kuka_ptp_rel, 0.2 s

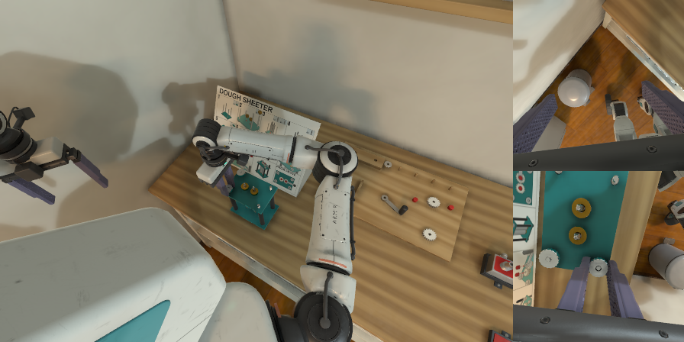R joints 95 34 -85 94 -86 97 -161, 479 -146 177, 0 0 -100, -67 75 0, 26. L joints 131 31 -114 73 123 -99 37, 509 222 348, 0 0 -100, 0 -100 0, 128. Torso joints 390. Base. Camera 44 -180 890, 54 -8 -84, -30 -95 -10

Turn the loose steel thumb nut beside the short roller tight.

R: PTP_REL {A1 0.12, A2 0.02, A3 -0.17, A4 0.08, A5 0.02, A6 -0.12, A7 23.47}
R: GRIP(0.0)
